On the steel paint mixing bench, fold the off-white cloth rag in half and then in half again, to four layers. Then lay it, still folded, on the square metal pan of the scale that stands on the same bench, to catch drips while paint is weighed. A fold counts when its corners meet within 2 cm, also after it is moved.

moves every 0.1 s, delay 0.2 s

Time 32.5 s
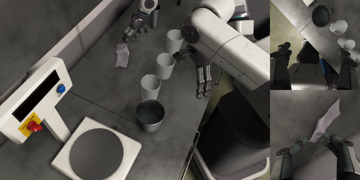C555 R497691474461591488437464431040t500471645i512528646m488528647e607602497 L550629362500600500465500594126t500575645i512426647m488426647e613597296

R496497493505485493500
R497496493505484493500
R497496492505485494500
R497497492506485494500
R496497492506485493500
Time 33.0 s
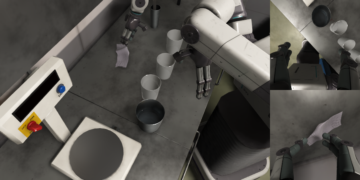C555 R495690470476596488455478413040t500471645i512528646m488528647e598604497 L550629362500600500465500594126t500575645i512426647m488426647e613597296

R496497493505485493500
R496497492505484493500
R497497493505485493500
R497496493505486494500
R497496493505487495500
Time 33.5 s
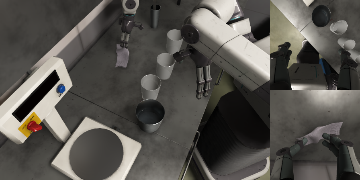C555 R492690466493600494481493402040t500471645i512528646m488528647e586605491 L550629362500600500465500594126t500575645i512426647m488426647e613597296

R498497494504489496500
R499498496503493497500
hold
R502498499500499499500
hold
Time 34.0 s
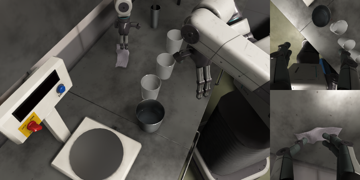C555 R491689464500600500497500400040t500471645i512528646m488528647e581605487 L550629362500600500465500594126t500575645i512426647m488426647e613597296

hold
hold
R502498501499503502500t500505500i500495500m500495500
R504499503498507504500
R506499506497510505500t500505500m500495500
R507499507495513506500t500501500i500499500m500499500
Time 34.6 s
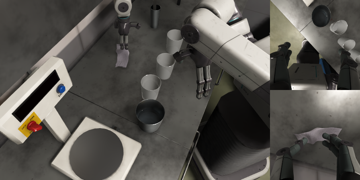C555 R491689464500600499496499400039t500471645i512527646m488527647e581605487 L550629362500600500465500594126t500575645i512426647m488426647e613597296

R507500508494515507500t500504499i500497499m500497499
R507500508494516508500t500502500i500498500m500498500
R508500508495516507500
R508500507494516507500t500504499i500497499m500496499
R508500507494515507500t500501500i500500501m500499500
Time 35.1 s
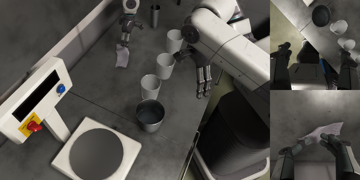C555 R493690468488599492473489404027t500477645i512522646m488522646e590606494 L550629362500600500465500594126t500575645i512426647m488426647e613597296

R508500507494515508500
R508500508495516508500t500498501i500500501m500501501
R507500507495516507500
R507500507494516507500
R507500507494515507500
